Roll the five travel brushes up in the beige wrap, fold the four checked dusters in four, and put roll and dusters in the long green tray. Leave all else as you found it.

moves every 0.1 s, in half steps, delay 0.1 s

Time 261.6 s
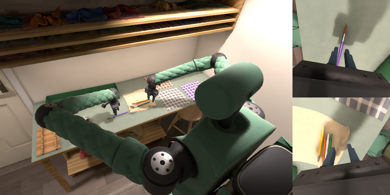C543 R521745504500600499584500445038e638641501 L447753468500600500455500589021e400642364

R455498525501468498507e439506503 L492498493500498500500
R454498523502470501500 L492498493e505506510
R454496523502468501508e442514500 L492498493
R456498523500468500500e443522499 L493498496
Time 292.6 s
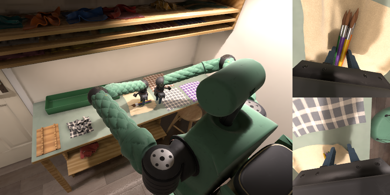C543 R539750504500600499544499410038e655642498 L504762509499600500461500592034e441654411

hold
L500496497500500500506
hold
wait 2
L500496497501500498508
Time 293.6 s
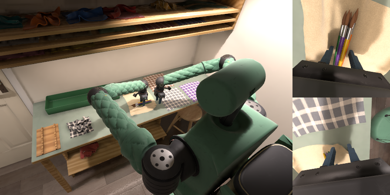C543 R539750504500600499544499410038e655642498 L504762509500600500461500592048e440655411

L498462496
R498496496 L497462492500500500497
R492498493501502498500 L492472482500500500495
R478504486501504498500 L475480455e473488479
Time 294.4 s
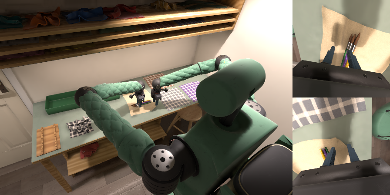C543 R531752500500600499540499408038e648644500 L496754494500600501461500592040e428647401

R464516480 L491510458e489506488
R466518481 L495514469e495510493
R472514484 L495514475499500502497
R482508487 L496510483
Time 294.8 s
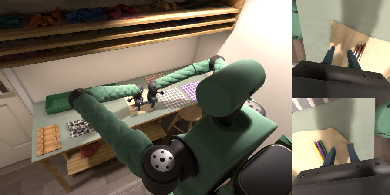C543 R523756496500600499539499408038e638646501 L494756486500600500461500592040e422646396

L498498493
hold
hold
hold
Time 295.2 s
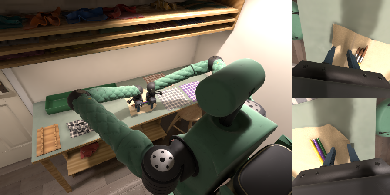C543 R522757496500600499539499408038e636647501 L493757484499600500461500592037e422647395

hold
R500504497 L500504497
R498510496 L500512497
R498514496 L501516496
R500516494 L501516496
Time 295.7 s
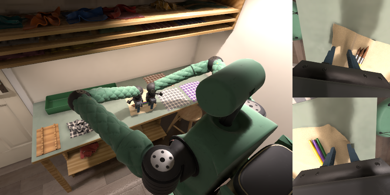C543 R522758495500600499539499408038e635648501 L493759484499600500461500592037e422648395

R500516494 L501516496
R498512496 L500512497
R500506497
L498500496
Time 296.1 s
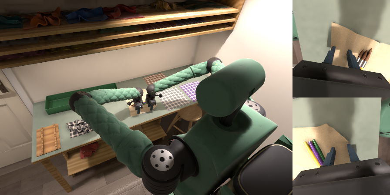C543 R521762495500600499539499408038e634650501 L494762484499600500461500592038e422651395

hold
R500500497
R500500497500500500497 L498500499500500500497
R500500500500500500497
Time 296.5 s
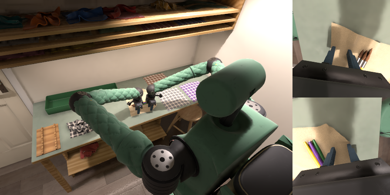C543 R521762495500600500539500408038e634650501 L494762484500600500461500592037e422651395

R500500500500500500495 L498500499501500498496
R499500502 L499500502
R499500502500500500496 L497500503500500500496
R497500503 L497500503
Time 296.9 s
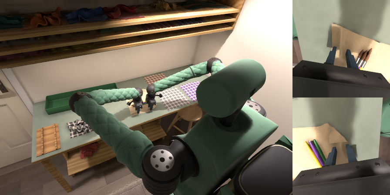C543 R521762496500600499539500408026e634650501 L493762485500600500460500592027e422651395

R497500503500500500496 L497500503502500501496
R497500503 L497500503
R497500503501500498496 L497500503500502500495
R499500504 L496500505
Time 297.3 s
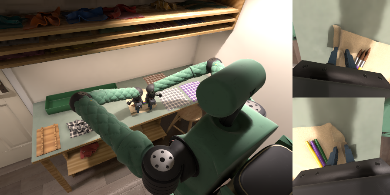C543 R521762496500600499539499408018e634650501 L493762486500600500461500592018e423651396

R499500504502500501496 L496500505502500501496
R499500504 L497500503
R499500504500500500496 L497500503500500500496
R499500504 L497500503
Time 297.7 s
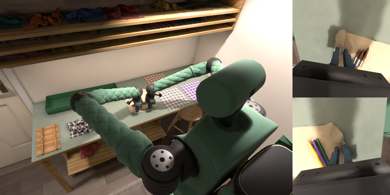C543 R520762497500600500539500408010e634651501 L492762487500600500461500592011e423651396

R499500504501500498497 L497500503500500500497
R499500504 L497500503
R497500503500500500497 L499500502503500500497
R499500502 L497500500
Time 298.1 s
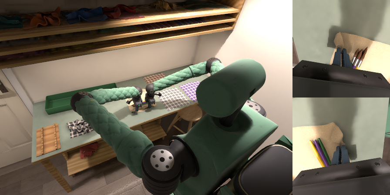C543 R520762499500600499539499408002e633651501 L492762488500600499461501592002e424652396

R499500502502500501504 L497500500500500500504
hold
hold
hold
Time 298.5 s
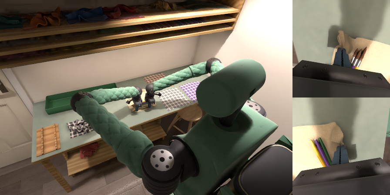C543 R519762499500600500539500408002e633651501 L492762488500600500461501592003e424652396

hold
hold
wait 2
R502492501 L498492499e509498511
R499482504498500499500 L497482503500500500500e509498511
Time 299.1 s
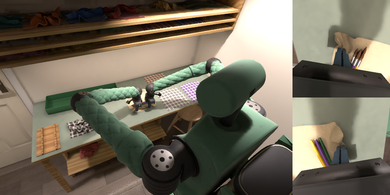C543 R519762499500600500539500408002e633651501 L492762488500600500461500592003e424652396

R498476506495500496500 L496476505494500498500e509506508
R496476505490500494500 L495476503488500495500e511508509
R495478506487500494500 L496480505488500495500e517508517
R495480509487500494500 L496480507488500492500
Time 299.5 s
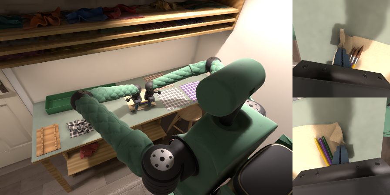C543 R519759500502600497539496408002e632649501 L491759489502600496461504592002e424650397

R495482509488500492500e470500501 L494482510487500494500
R495486509488500492500 L492486509487500494500
R492486512485500493500 L493488508485500493500
R492488512485500493500 L492488509485500493500
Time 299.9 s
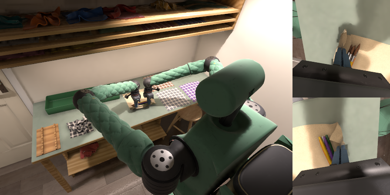C543 R518755503507599485539484409002e629648501 L490755492507599485461516591002e426650399

R492490512487500491500 L492488512485500493500
R492490512485500493500 L492490512485500493500
R492492512485500493500 L494494510485500493500
R491494513484500491500 L494494510485500493500
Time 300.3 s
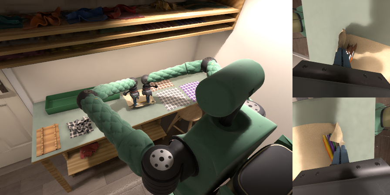C543 R516754506513596474537471412002e625650501 L488754495513596474463529588002e430654402

R491496513482500490500 L492496512484500491500
R492498512482500490500 L492498512482500490500e551532539
R492500512482500490500 L494500510481500492500
R492502512481500492500 L492500512481500492500
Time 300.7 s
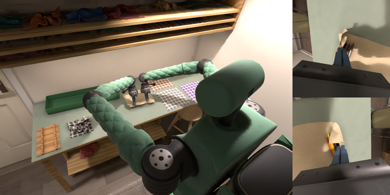C543 R515753510519590461535457417002e618654501 L487754498519590462465543583002e436658407

R494504510482500490500 L494504510482500490500
R493504508485500493500e440528490 L492504509485500493500
R495500503491500495500 L496502502490500497500
hold
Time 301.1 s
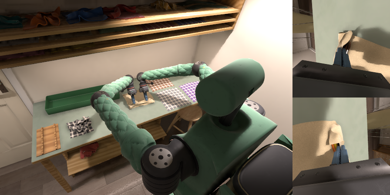C543 R513755513524582449532443424002e609658500 L485755501525583450468556576002e444663412

L500496497
hold
hold
R500498500
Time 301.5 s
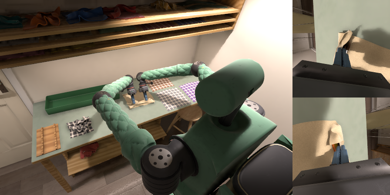C543 R513755513525582448531442425002e608658499 L485755501525582448469558575002e445664413

R497500503498500499500 L497498500498500499500
R496500505 L497498503497500497500
R495500506497500497500 L496500505497500497500
R495498509496500499500 L496500505497500497500
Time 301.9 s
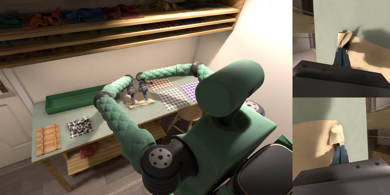C543 R512755514526581447531441425002e607659499 L485755502526581447469559575002e447665414

R495498506496500499500 L496500505496500499500
R496500505497500497500 L497498503
L498498499498500499500
hold
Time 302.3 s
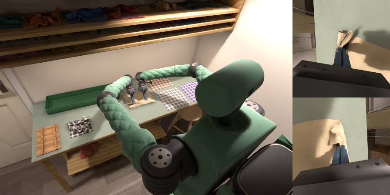C543 R511756516527579445530439427002e604661498 L484756504527579445470561573002e451667416

hold
hold
hold
R499496502500500500506 L497498500502500501506
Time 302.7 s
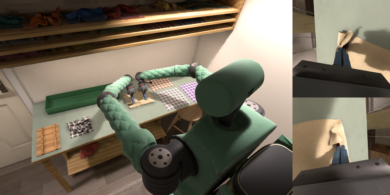C543 R511756516527579445530439427002e604661498 L484756504528579445470562573002e451667415

R497498503502500501510 L496498502503500503510
R496498505 L495498503
R496498505504500501506 L496498505503500503505
R495498506 L496500505
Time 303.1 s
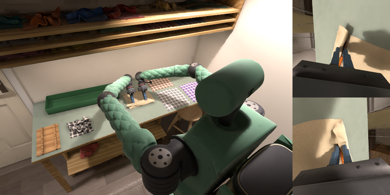C543 R511756518526579445530439427018e603661498 L483756505527580446469560574018e451667416

R495498509504500501503 L495498506504502501504
R491498513510500506500 L492500512510502503500e533504517
R489498519516500509504 L489498519516500509504
R488498524521500510500 L486496525521500510500
